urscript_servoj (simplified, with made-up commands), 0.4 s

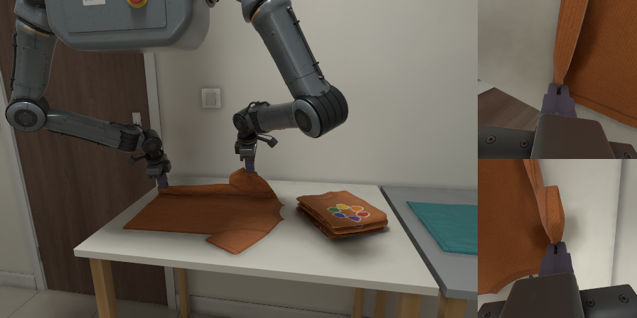R joints -11 32 -30 113 -16 -66 -35, 372 -190 130, 39 2 -92, 92 4 39, 3. L joints 0 31 -52 98 4 -61 -33, 365 152 52, 39 2 -92, -92 -4 -39, 4. Torso joints 616. Base. Camera -704 -383 467, 94 20 -26, 21 -98 -2
right: servoj([-0.1922, 0.5537, -0.5160, 1.9641, -0.2861, -1.1519, -0.6144])
right: rq_move(247)
left: servoj([-0.0039, 0.5375, -0.9071, 1.7017, 0.0626, -1.0588, -0.5695])
left: rq_move(245)
set_torso([0.616])
set_base([0.000, 0.000, 0.0000])

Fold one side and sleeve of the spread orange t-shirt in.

right: servoj([-0.1900, 0.7328, -0.7869, 2.0260, 0.1188, -1.0619, -0.6985])
left: servoj([0.0272, 0.5906, -1.0735, 1.7177, 0.2960, -1.0028, -0.6182])
left: rq_move(251)
